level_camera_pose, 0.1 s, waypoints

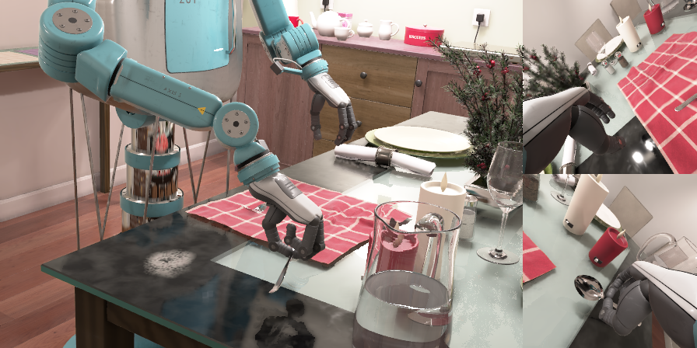R 75 442 959, 0 100 0, 87 0 -49, 0, tips 18 37 106, 20 51 107, 6 45 63. L 173 377 1481, 0 100 0, -82 0 58, 38, tips 15 -20 124, 21 -73 126, 4 -73 125. Base. Camera 490, 2 30 95, 100 -6 0
R519610490500600500587500451000t500500500i500500500m500500500 L543594620500600500418500558038t500500500i500500500m500500500 B500500500

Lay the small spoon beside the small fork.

R519608499500600500587500450000t500504498i500497499m500499502 B500499500
